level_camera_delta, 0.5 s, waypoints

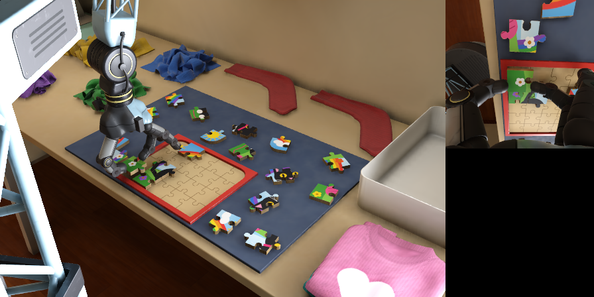R -248 723 1004, 2 100 2, 68 -3 73, 40, tips 0 -33 158, 30 115 165, 0 30 161, -30 115 164. Camera 1520, -2 56 83, 100 4 0

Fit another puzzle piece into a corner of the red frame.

R501510499500499500485t500503500i500501499m500497499r500501500
